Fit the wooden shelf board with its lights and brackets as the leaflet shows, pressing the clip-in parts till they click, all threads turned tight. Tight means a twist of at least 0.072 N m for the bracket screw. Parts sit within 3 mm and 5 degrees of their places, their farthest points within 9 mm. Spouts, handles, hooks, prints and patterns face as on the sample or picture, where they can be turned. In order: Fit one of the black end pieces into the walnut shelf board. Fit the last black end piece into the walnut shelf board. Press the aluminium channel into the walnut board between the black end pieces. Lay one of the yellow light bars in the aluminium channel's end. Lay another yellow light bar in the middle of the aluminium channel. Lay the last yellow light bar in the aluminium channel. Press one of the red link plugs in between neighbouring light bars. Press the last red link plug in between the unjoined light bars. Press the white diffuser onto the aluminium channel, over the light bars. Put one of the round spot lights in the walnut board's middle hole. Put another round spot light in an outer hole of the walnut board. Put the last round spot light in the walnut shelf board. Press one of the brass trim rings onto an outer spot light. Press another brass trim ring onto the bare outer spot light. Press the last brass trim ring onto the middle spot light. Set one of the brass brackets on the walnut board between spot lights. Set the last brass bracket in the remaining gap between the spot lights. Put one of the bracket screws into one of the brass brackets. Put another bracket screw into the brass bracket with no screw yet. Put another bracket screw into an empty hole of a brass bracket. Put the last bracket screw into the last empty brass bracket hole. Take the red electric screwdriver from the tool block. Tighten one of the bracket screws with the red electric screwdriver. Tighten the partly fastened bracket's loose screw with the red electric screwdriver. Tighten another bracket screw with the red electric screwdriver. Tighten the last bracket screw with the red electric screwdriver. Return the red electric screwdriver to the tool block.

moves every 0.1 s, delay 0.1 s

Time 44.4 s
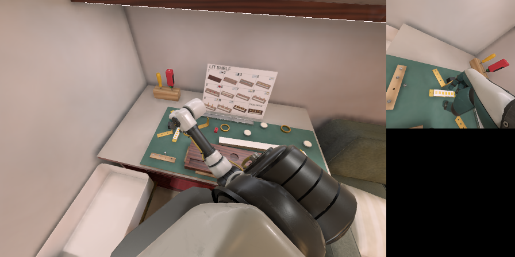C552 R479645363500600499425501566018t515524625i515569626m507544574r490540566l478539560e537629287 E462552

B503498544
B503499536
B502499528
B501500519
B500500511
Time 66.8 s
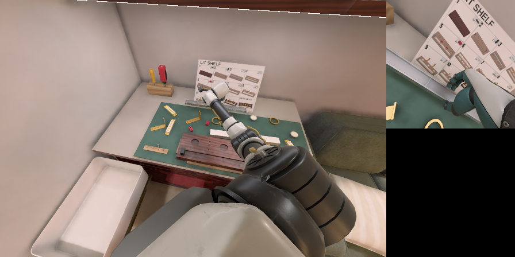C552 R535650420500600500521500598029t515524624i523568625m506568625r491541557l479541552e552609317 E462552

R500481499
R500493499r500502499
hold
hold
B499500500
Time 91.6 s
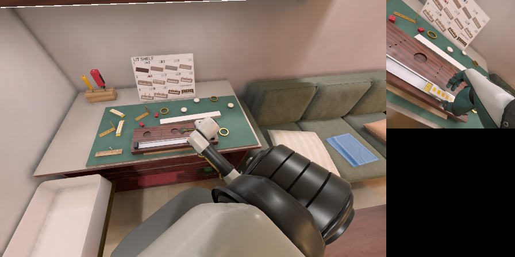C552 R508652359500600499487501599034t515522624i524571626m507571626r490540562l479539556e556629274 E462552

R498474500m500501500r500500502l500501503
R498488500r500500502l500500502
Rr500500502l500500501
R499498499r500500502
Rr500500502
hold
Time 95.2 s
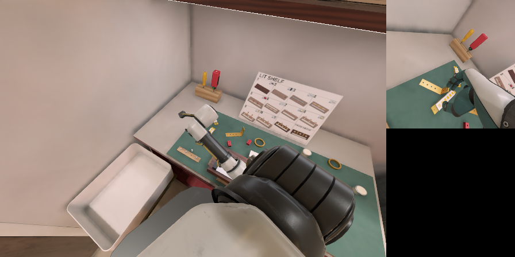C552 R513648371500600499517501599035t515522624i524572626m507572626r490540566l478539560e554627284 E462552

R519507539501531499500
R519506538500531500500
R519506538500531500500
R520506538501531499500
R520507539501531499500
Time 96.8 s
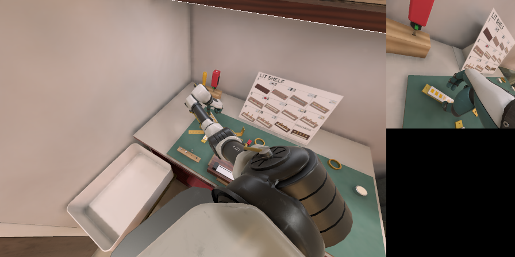C552 R532661407500600500593500537035t515522624i524572626m507572626r490540566l478539560e528611319 E462552

R500498498
hold
hold
R500497498
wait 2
R500505498
R499513498
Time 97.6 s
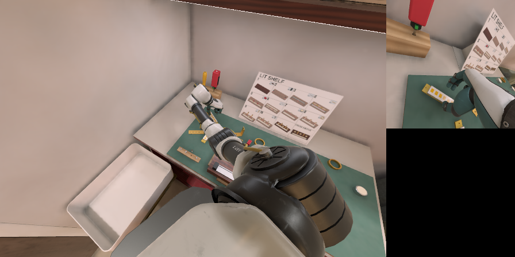C552 R532661407500600500593500537035t515522624i524572626m507572626r490540566l478539560e528611318 E462552

R499518498
R499517499t500505500i500494500m500494500
R500512499
R499507498t500505500i500494500m500494500
R500502498t500505500i499494500m500494500
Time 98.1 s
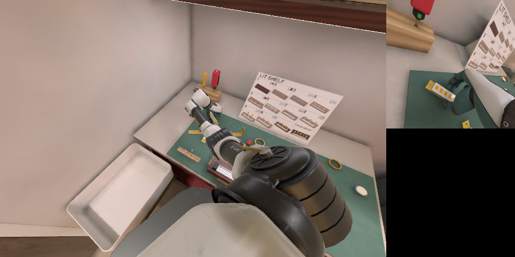C552 R532669407500600499593500537026t515526624i524567626m507567626r490540566l478539560e526611318 E462552

Rt500504500i500494500m500494500
Rt500500499i500498500m500499500
Rt500505499i499498499m500498499r500500499
Rt501510497i499496498m499496497r500500497l501501498
Rt501513497i499495498m499495497
Rr500500497l501500497
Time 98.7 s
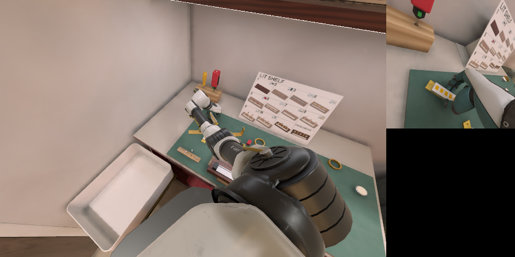C552 R532669407500600500593500538020t515528624i524563625m506563625r490540564l479539558e526611318 E462552

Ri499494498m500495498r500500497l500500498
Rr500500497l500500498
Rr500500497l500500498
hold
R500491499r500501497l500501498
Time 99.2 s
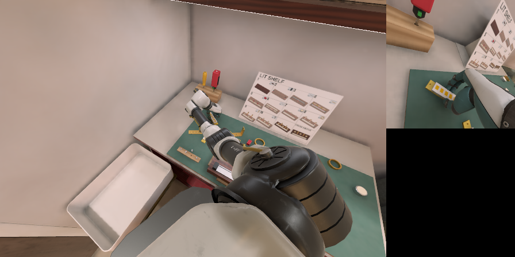C552 R532669407500600500593500537020t515528624i524563625m506563625r490540560l479540555e526611318 E462552

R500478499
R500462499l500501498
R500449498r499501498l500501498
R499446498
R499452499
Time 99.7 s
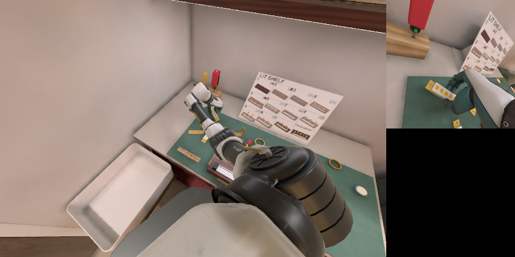C552 R532652407500600500593500537020t515528624i524563625m506563625r490542556l478541552e530611319 E462552

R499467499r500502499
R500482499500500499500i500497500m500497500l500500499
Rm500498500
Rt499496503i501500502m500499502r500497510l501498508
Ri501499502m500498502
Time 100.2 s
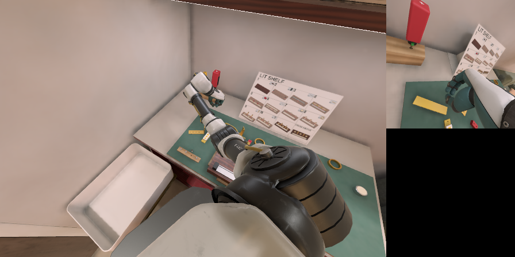C552 R532644407500600500593500538003t516539622i523557625m506557624r490542558l478541553e530610320 E462552

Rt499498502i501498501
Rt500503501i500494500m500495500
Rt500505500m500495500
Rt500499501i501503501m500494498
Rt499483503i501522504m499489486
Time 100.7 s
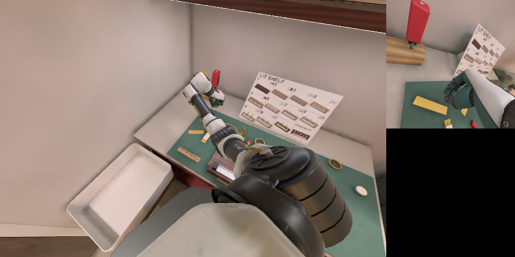C552 R532644407500600500593500538000t515539625i524552626m506552625r490540566l479539559e530610320 E462552

Rt500468502i497539502m499487467
Rt501462499i494540498m500494459
Rt501467496i492529495m501501469
Rt500478496i494517495
Ri496508497
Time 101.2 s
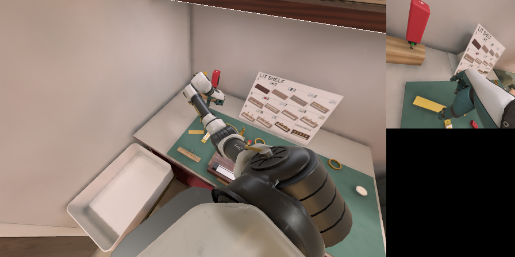C552 R532644407500600500593500538061t515495625i518601626m506541579r490540566l479539559e530610320 E462552

Rm500502497
Rm500502497
R501500496502500501500t500516501i499482502
R502504492505499503500
R504509487510498505500t500513501i500485501
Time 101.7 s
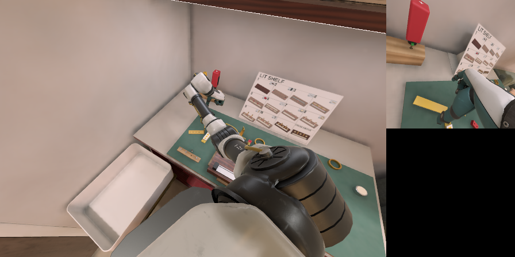C552 R533645406499600502593500538052t515501625i515591626m506543575r490540566l479539559e533611318 E462552

R506513483514497507500t500511500i500490500
R506516480516496509500t500513500i500489500
R507518479517496509500t500512500i500489500
R506519479517496509500t500510500i500495500
R506519479517496509500t500502500i500494500
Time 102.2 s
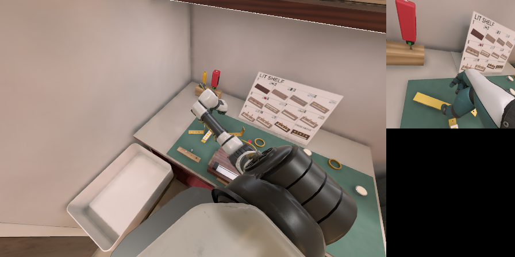C552 R535653400487596525590501543029t515516625i515577626m506543574r490540566l479539559e548619306 E462552

R505518479517496509500t500502500
R506518479518496508500t500499500i500498500
R505518481517497508500t500506499i500494499m500500499
R504517483515497507500t500503500i500499500m500501500
R503513486512498506500t500504499i500496499
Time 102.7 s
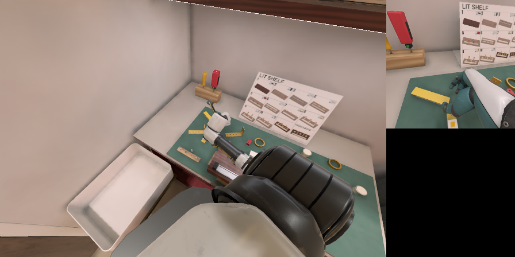C552 R537661392472583549587501548021t515521624i515571625m506543574r490540566l479539559e566622287 E462552

R502509490509498504500t500499500i500502500m500500501
R501505494t500499500
R500502497502499501500t500499500
hold
hold
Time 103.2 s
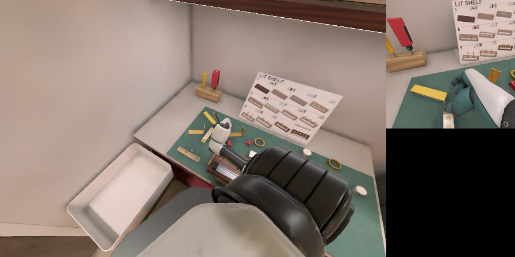C552 R538665388467575556586500551022t515521624i515572625m506543575r490540566l479539559e571621279 E462552

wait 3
R499498501
hold
R499499501
hold
hold
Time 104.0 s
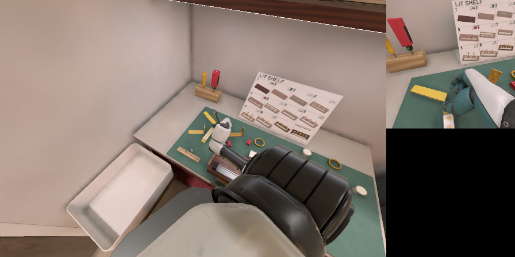C552 R538665389467576556586500551022t515521624i515572625m506543575r490540566l479539559e571621279 E462552

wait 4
R496502504501501500500
R494506508
R491509511
R491509511
R492508510
